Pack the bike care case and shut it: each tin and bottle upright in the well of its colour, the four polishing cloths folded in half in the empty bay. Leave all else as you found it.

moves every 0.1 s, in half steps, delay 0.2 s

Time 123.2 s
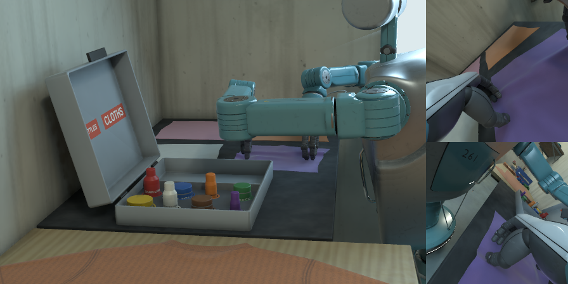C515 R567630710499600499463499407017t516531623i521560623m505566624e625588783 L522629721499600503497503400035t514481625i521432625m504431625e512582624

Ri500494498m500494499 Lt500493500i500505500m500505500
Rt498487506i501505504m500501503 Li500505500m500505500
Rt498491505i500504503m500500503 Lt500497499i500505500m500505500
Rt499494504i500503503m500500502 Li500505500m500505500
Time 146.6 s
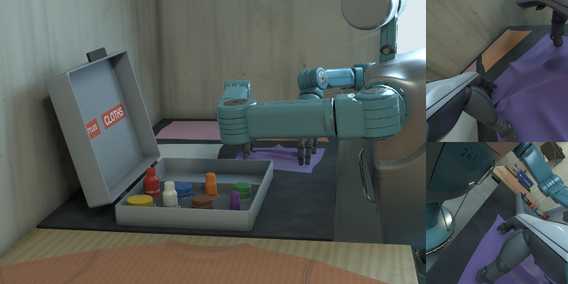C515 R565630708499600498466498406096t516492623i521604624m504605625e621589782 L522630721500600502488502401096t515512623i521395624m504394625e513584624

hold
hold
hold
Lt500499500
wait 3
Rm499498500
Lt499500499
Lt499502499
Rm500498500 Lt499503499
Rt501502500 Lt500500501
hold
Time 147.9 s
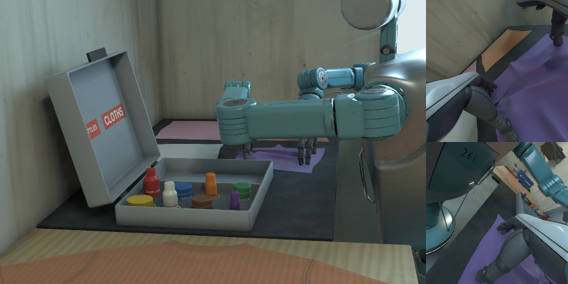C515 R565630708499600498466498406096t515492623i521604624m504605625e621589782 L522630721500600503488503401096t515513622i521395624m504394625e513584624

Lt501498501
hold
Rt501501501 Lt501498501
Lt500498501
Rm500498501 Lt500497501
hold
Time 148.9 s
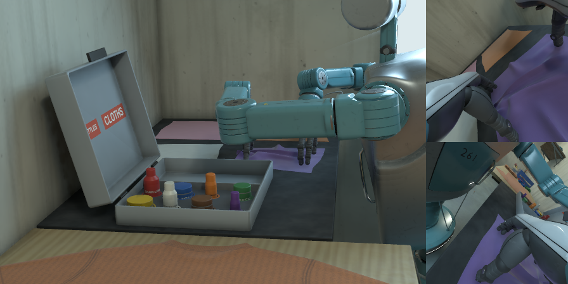C515 R565630708499600498466498406096t516492623i521604624m504605625e621589782 L522630721500600502488502401096t515511623i521395624m504394625e513584624

hold
Lt501499499
Lt500501499
Lt500504499
Lt499502501
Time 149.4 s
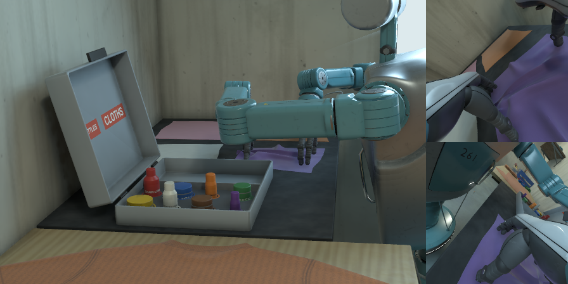C515 R565630708499600498466498406096t516492623i521604624m504605625e621589782 L522630721500600503488503401096t516511622i521395624m504394625e513584624

Lt500500501
Lt500499501
Rm500500501 Lt500498501
Lt500498501
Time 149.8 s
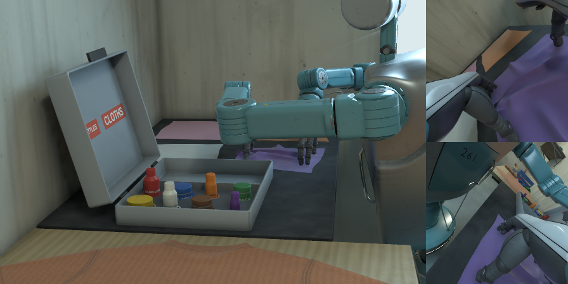C515 R565630708499600498466498406096t516492623i521604624m504605625e621589782 L522630721500600503488503401096t515513623i521395624m504394625e513584624

Lt500497501
hold
hold
Rm500500499
Rt500502500 Lt500497501
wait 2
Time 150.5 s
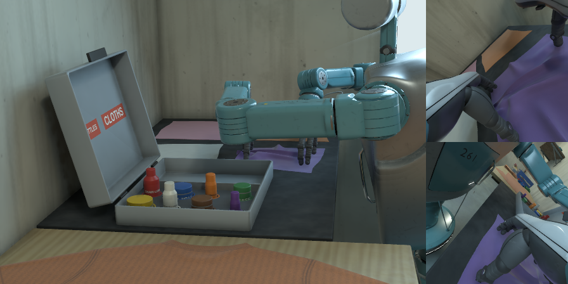C515 R565630708499600498466498406096t516492623i521604624m504605625e621589782 L522630721500600502488502401096t515512623i521395624m504394625e513584624

Rt500502501
hold
Rm500500501
hold
Rt501501500
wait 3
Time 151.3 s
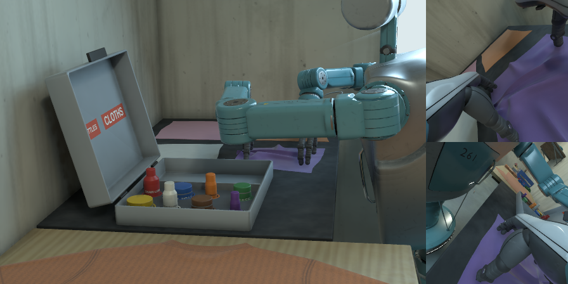C515 R565630708499600498466498406096t516492623i521604624m504605626e621589782 L522630721500600502488502401096t515511623i521395624m504394625e513584624

hold
hold
hold
Rm500500499
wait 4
Lt500499500
Rm500500501
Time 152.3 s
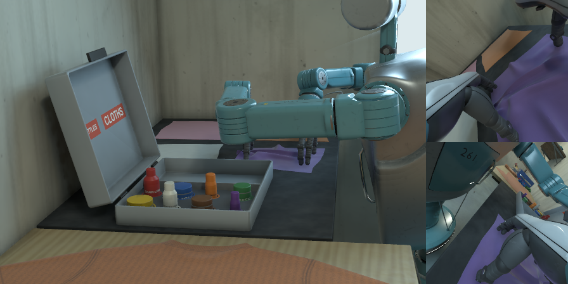C515 R565630708499600498466498406096t516492623i521604624m504605625e621589782 L522630721500600502488502401096t515511623i521395624m504394625e513584624

hold
Rt500502500
hold
hold
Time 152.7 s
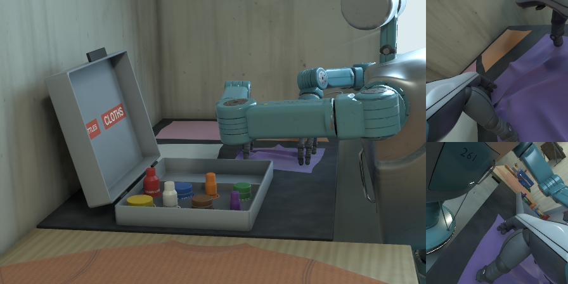C515 R565630708499600498466498406096t516493623i521604624m504605625e621589782 L522630721500600502488502401096t515512623i521395624m504394625e513584624

Rt500502501
hold
hold
hold
Rt500501500 Lt500498501
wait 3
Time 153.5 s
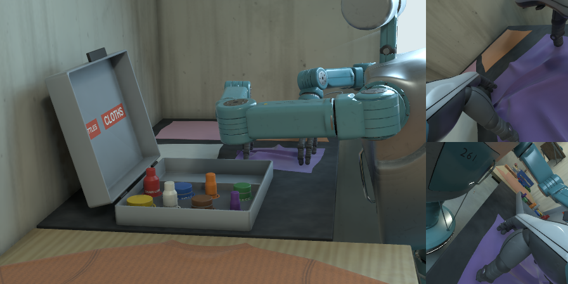C515 R565630708499600498466498406096t516493623i521604624m504605625e621589782 L522630721500600502488502401096t515511623i521395624m504394625e513584624

hold
hold
hold
hold
Lt501499500
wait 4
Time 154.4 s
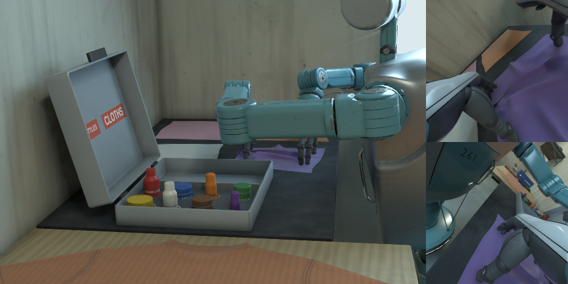C515 R565630708499600498466498406096t516492623i521604624m504605625e621589782 L522630721500600502488502401096t515511623i521395624m504394625e513584624

hold
hold
Rm500501499
Lt500498500
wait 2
Rm500499501 Lt500498500
Lt501496500
hold
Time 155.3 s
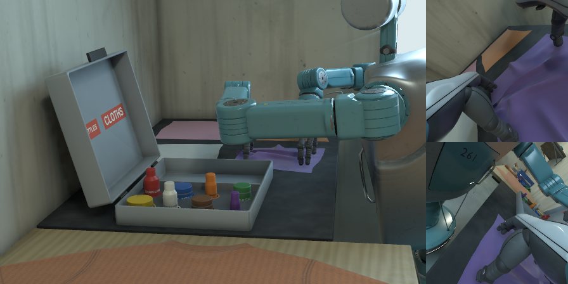C515 R565630708499600498466498406096t516492623i521604624m504606625e621589782 L522630721500600503488503401096t516507623i521395624m504394625e513584624

hold
Rt501501500 Lt500498501
hold
hold
hold
Lt500499500
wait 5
R500492500 L500490500
R500482500m500499500 L500480500e498482501
R500476500t499498501 L500474500t500502501
R500476500t499507502i500494501m500498500 L500476500t499494502i500503501m500503500
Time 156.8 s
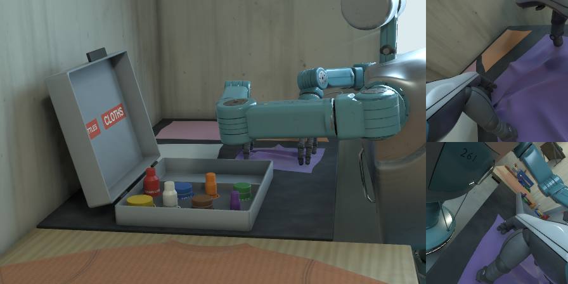C515 R565629708499600498466498406096t516493623i521604624m504605626e621588782 L522628721500600503488503401096t516506623i521395624m504394625e512583624

R501484497t499515502i500488501m500493500 L498486501t499487501i500508501m500508500
Rt500514501i500485501m500488500 L497496503498502501500t500488500i500512501m500512500
R502500499t500510500i500488500m500488500 Lt500492499i500512500m500512500
R502500499t500501499i500495500m500488500 Lt500492499i500510499m500512500
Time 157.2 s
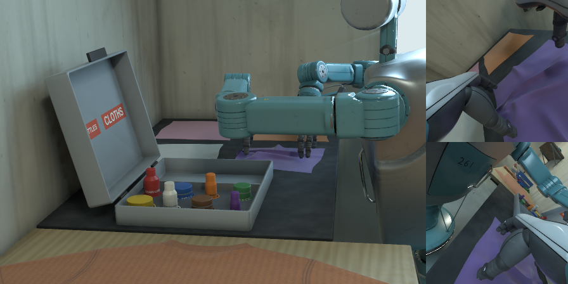C515 R565625707499600498466498406081t515502625i521595625m504600625e620587783 L522625721500600502488503401083t515498625i521401626m504399625e512581625

R501500497502500499500t500503499i500496500m500495500 L498500501500502500500t500494500i500510500m500512500
R501500497i500497500m500495500 Li499500500m500501500
R503502497t500502500i500499500m500499500 L498500501t500491500i500503500m500501500
Rt500507500i500495500m500497500 L498500501498502501500t500498500i500504500m500504500
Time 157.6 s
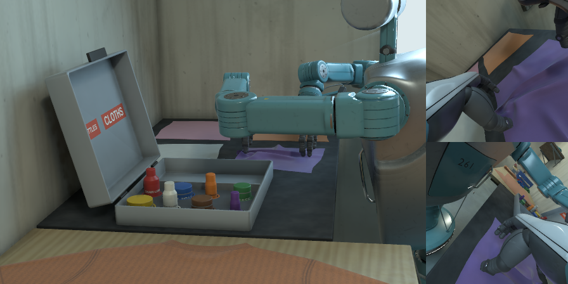C515 R565625707499600499466499406065t516508624i521587625m504588625e620587782 L521624721500600502487502401060t515490624i521415625m504415625e513581625

R502500499t500501500i500499500m500499500 L497500503t500498500i500504500m500504500
R502500499t500499500m500498500 Lt500503500m500501500
R503500497 L498500501t500500499i500501500m500501500
R503500497502500499500 L498500501500502500500t500502500m500502500
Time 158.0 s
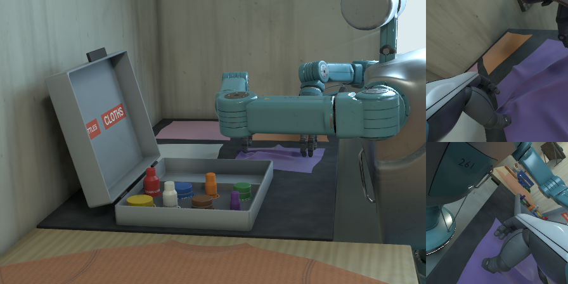C515 R566625707499600499466499406058t516512624i521583625m504586625e620587782 L521624722500600501486501401054t515486624i521417626m504417625e513581626

hold
R502500499 L498500501497502499500i500501500
R503500497 L498500501
L499500503500502500500
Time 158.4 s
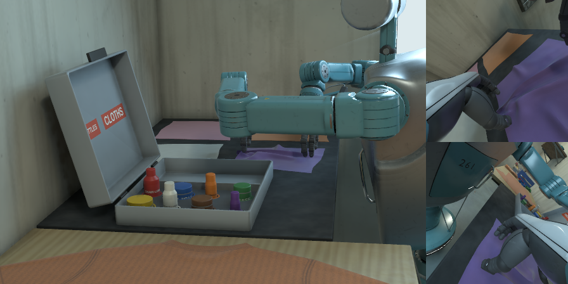C515 R566625706500600500466500406060t515509624i521584625m504585625e619587782 L521624722500600501485501401055t515488624i521418626m504418625e513581627

R501500497 L499500503
R502502499501500497500e498492501 L499502503498502501500
R502508499 L498510501
R500516500500500500500 L498516501500500500500
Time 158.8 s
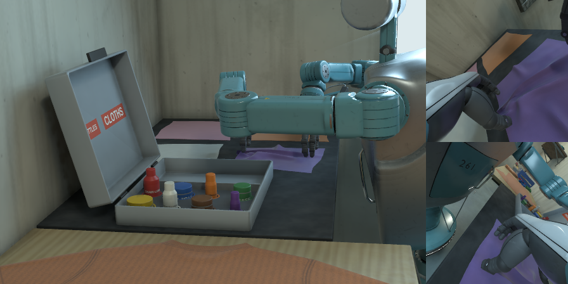C515 R567625706500600500466500406060t515509624i521584625m504585625e619586782 L520624722500600500483500401055t515488624i521418626m504418625e514581628

R500520500 L499520498
R500518500 L500518500
R500514500 L500514500
R500510500 L500510500
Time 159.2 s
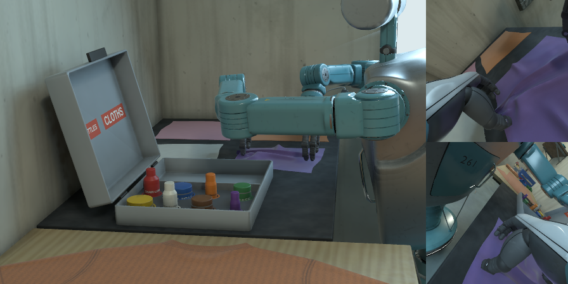C515 R567628706501600500466500406060t515509624i521584625m504585625e620588782 L520628722500600500483500401055t515488624i521418626m504418625e514583628

R500506500 L500508500
R500506500
L500504500
hold
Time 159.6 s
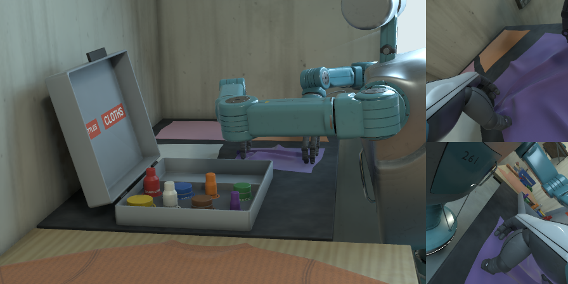C515 R567630706500600500466500406060t515509624i521584625m504584625e620588782 L520629722500600500483500401055t515488624i521419626m504419625e514584628

hold
Lt500506500i500493500m500494500
Rt499501500 Lt500511500i500486500m500486500
R501506502 Lt500516500i500478499m501478500
Lt500517499i500473496m501473498
Ri500501500m499500501 Lt500514498i500484496m501472497
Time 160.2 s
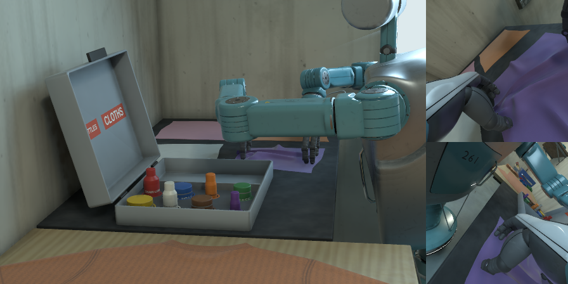C515 R567630706500600500466500406060t515509624i521584625m504584625e620588782 L520629722500600500483500401069t515495625i521411626m504412625e514584627

Li500496499m500478496
Li500504501
Li500502501m499506502
Lm499512503
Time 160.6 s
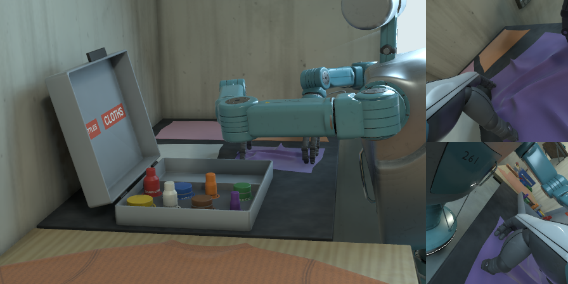C515 R567630706500600500466500406060t515509624i521584625m504584625e620588782 L520630722500600500483500401096t515511623i521393624m505381622e514584628

Rt500501501 Lm500512503
hold
Lm500505501
Lm500505501
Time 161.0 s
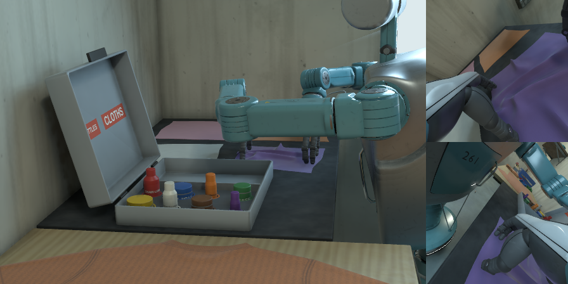C515 R567629706500600500466500406060t515509625i521585625m504584625e620588782 L520630722500600500483500401096t515512623i521394624m504390624e514584628

Rt500499500i500499500m500499500
Rt500505500i500496500m500497500 Lm500504501
Rt501511499i500492500m500495499 Lm500504501
Rt501514498i500491499m500494499
hold
